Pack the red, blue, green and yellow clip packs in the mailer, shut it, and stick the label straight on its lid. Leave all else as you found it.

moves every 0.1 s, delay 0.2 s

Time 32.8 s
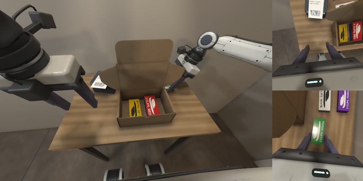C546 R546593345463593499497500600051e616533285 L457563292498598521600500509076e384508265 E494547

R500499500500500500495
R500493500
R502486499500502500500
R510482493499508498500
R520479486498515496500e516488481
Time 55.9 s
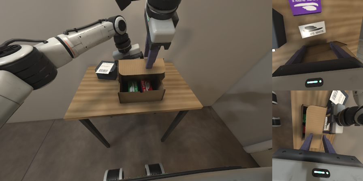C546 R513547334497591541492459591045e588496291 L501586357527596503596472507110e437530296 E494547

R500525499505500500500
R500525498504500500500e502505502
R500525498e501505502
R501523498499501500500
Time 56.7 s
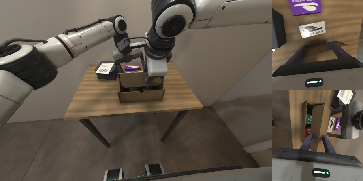C546 R513565331497588547493453588047e590501293 L501586357528596503596472507110e437530296 E494547

R501512489489500499500
R501510489487500499500
R500510490485500499500
R500509493484500498500
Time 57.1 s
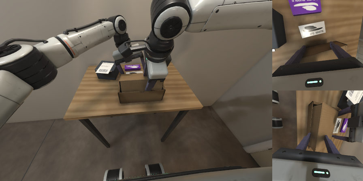C546 R513569327497593536493464593062e590503294 L501586357527596502596472507110e437529296 E494547

R500510495484500498500
R500511496486500499500
R500511497489500499500
R500509498493500499500
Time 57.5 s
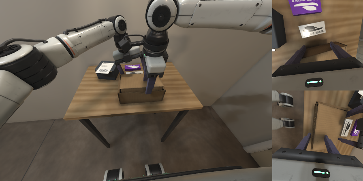C546 R513573324499599512492488599062e587508298 L501586357527596503596472507110e437529296 E494547

R500506499e499501501
R500503499499500500500e500499500
Re500499500
hold
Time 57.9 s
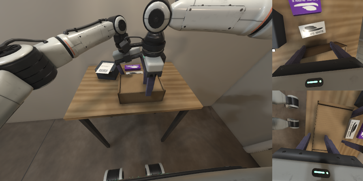C546 R513576324500600506492494600062e586509299 L501586357527596503596472507110e437530296 E494547

R500501500499500500500
R500500500 L500499501
R501495500 L499494504
R501488501499500500468 L498487507501501501500
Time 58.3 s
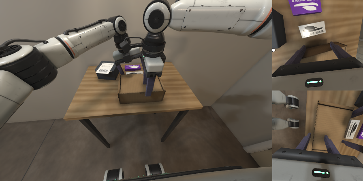C546 R513576324500600506492494600062e586509299 L501586357527596503596472507110e437530296 E494547

R503477508 L490480507508503504500
R507470516498500500500 L481475507516507507460
R509471524497500500500 L472473507522511510460e459477491
R511476527497500499500 L467473506525513513460
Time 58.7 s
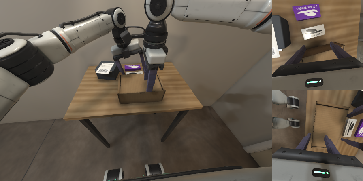C546 R514569326499600504492496600054e585508298 L498579360524597510597476502110e437527296 E494547

R509484521 L464475503526515516500
R506490513 L463477499524517518460
R503496506500500500500 L462480495522517520460
L461484490521517520460
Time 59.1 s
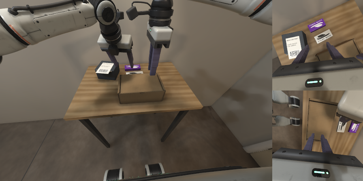C546 R519559336500600500492500600030e583506299 L481566362508588547596506473070e414515289 E494547

L459495482519517521460e456493472
L459506477518517521466e457499470
L464518480517517522500
L471526486517518523500
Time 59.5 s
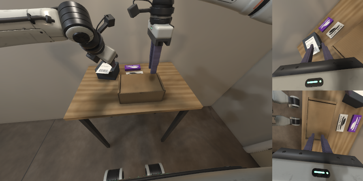C546 R519559337500600500492500600030e582506299 L462563356498570572578545458024e395513277 E494547

L480525494517518523500
L487519500517518524500
L493514504518517524500
L497509505518517523500e491515494
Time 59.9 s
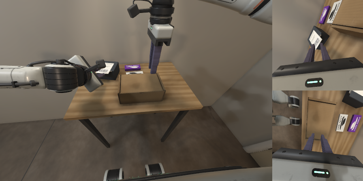C546 R519559337500600500492500600030e583506299 L452574352500548588543579457024e384521270 E494547

L499505505518516521500e493514494
Re499496499 L501503504517514519500e491518493
L502501503513510514500e491519493
L501500502508506508500
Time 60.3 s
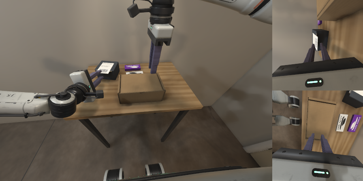C546 R519559337500600500492500600030e582505298 L452577354510524597506597475024e380528267 E494547

L501499502504503503500
hold
L500500500
hold
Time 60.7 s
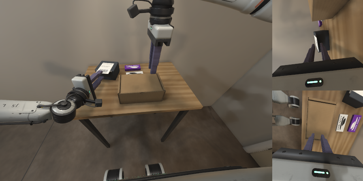C546 R519559337500600500492500600030e582505298 L452577355515517597498598483024e379532266 E494547

hold
hold
R500499501 L500499500
L499499500
R500500501
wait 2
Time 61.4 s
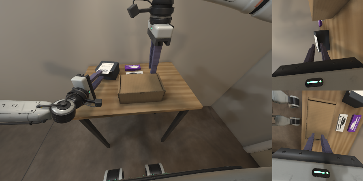C546 R519559337500600500492500600030e582505298 L452577355514517597498598483024e379532266 E494547

hold
L501500507
L501500513500499500500
L501500515
L502500514500500500476
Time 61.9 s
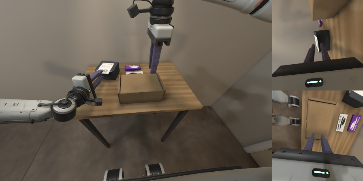C546 R519559337500600500492500600030e582505298 L452577357514517597498599483024e379532266 E494547

L501500509
L500500503
hold
L500499499
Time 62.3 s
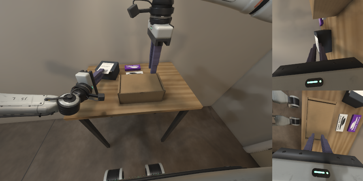C546 R519559337500600500492500600030e582505298 L453577362514517598498599483000e381532269 E494547

L500495497
L500488494
L499481490
L499477490500501500500
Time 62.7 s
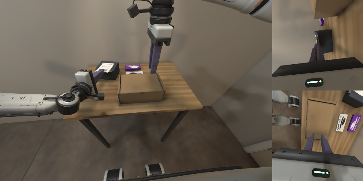C546 R519559337500600500492500600030e582505298 L453575361514517597498598483000e381531269 E494547

L503477489499505501500e491484484
L510479488499511501500e490484480
L523482484498518500500
L535485480498523501500
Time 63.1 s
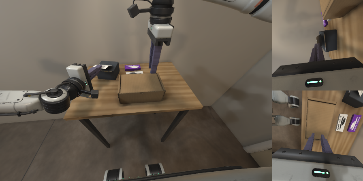C546 R519559337500600500492500600030e582505298 L454564355522518596495598482000e376524261 E494547

L543488479498526501500
L545493481498527500500
L542498485499527500500
L537502488500527500500
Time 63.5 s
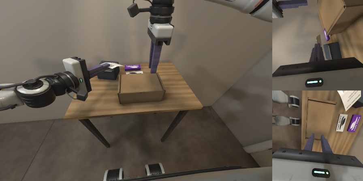C546 R519559337500600500492500600030e582505298 L470559347551521583489598482000e373522255 E494547

L533504489500527500500
L530504488500526499500
L527504488500526499500
L524505489500527499500
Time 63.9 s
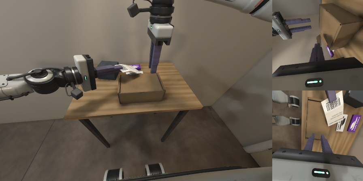C546 R519559337500600500492500600030e582505298 L485560342580522556482598488000e374527258 E494547

L522504490500526498500
L519504490501523497500
L514503492501517497500
L508502495500511498500
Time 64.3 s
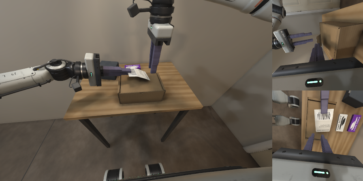C546 R519559337500600500492500600030e582505298 L497562337597519518481598496000e382541269 E494547

L503501498500505499500
hold
L500500500
hold
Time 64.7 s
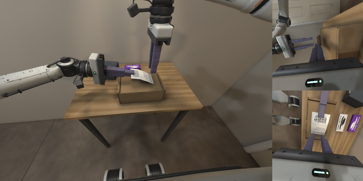C546 R519559337500600500492500600030e582505298 L499562336598517508483599498000e385543273 E494547

R499501500
R498505500 L499504500
R498511500 L498509499
R496519500 L497514500
R494526500 L497515500500501500500
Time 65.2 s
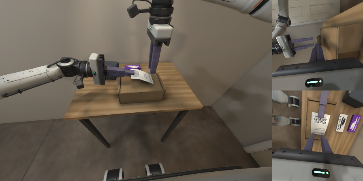C546 R519559337500600500492500600030e582505299 L499563336598517508483599498000e385543273 E494547

R494526499 L497513500
R496522499 L497511500
R498515500 L498506499
R499511501e500502501
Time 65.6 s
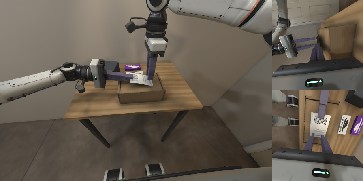C546 R517570337500600500492500600030e582510300 L497569336598517507483599498000e385546272 E494547

R500508500
R500506499 L500500500500500501513
R500504500
R500504500
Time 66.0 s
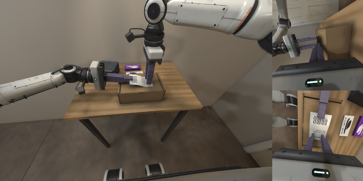C546 R516575337500600500492500600030e582512301 L497571335598517507483599499000e385547272 E494547

hold
hold
hold
L494499500
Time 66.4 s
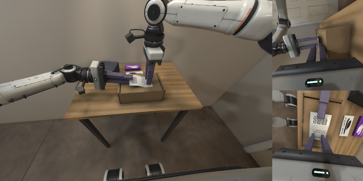C546 R516575337500600501492499600030e582512301 L497571335598518507482598499013e385547272 E494547

L488498500
L480496499
L475494498
R500499499 L470487498
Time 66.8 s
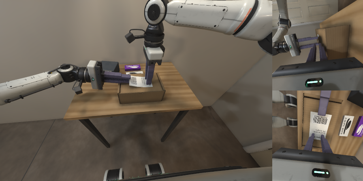C546 R516575337500600501492499600030e582512301 L492570335598518507482598499013e383546270 E494547

R497494499 L467478498
R487493499 L469470498
R477495498 L474467497
R478501498 L482474498
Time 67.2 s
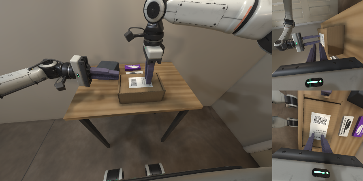C546 R515574337500600500492500600030e581511301 L479562334598518507482598498013e378544264 E494547

R484504499 L489484499500500499540
R492507500 L495493500500500499540
R497508500e499500500 L499498500500500500540
L501500500500500500540
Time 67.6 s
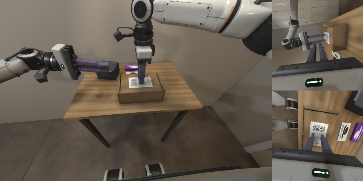C546 R506575336500600500492500600030e574512303 L472552334598517507483599499013e375539260 E494547

L500501500500500500540
R499499500 L500501501500500500535
R496494499
R486493499
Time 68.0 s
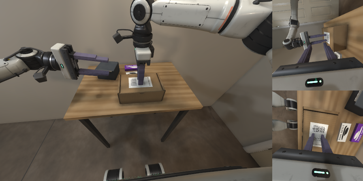C546 R506575336500600500492500600030e573511303 L472552334598517508483598499053e375539260 E494547

R478496498
R478501498
R484504499
R492507500
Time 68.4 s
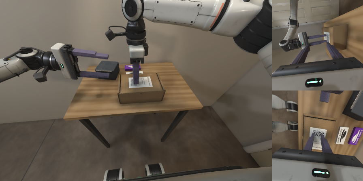C546 R498573336500600500492500600030e566511304 L472552334598517508483598499080e375539260 E494547

R497508500
R500505500
R500503500
R500499500
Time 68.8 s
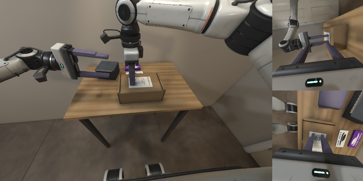C546 R496575336500600501492499600030e564512304 L472552334598517508483598499080e375539260 E494547

R501492500499500500540
R504479500500500500540e501488496
R509469501500500500540e505483493
R521465502500501500540
